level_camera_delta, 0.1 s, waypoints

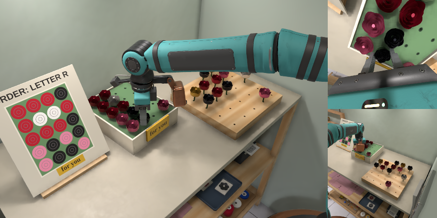R -64 627 735, 0 100 0, -6 0 100, 41. Camera 1515, 0 63 78, 100 -1 0

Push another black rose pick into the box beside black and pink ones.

R500503500500501500497
